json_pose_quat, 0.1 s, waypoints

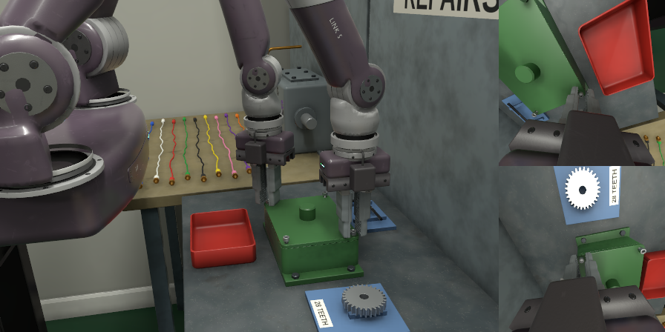R 463 -68 76, -1 -1 -100, -100 -1 1, 16. L 352 82 75, 0 -1 -100, -81 59 -1, 16. Base. Camera 239 -709 428, 10 93 -34, 99 -12 -6
{"right": {"position": [0.463, -0.068, 0.076], "rotation": [0.004, 0.711, -0.703, 0.000], "gripper": 0.016}, "left": {"position": [0.352, 0.082, 0.075], "rotation": [0.002, 0.455, -0.890, 0.005], "gripper": 0.016}, "base": [0.000, 0.000, 0.000]}

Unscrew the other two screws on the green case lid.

{"right": {"rotation": [0.004, 0.509, -0.861, -0.001]}, "left": {"position": [0.352, 0.082, 0.076], "rotation": [0.000, 0.214, -0.977, 0.002]}}
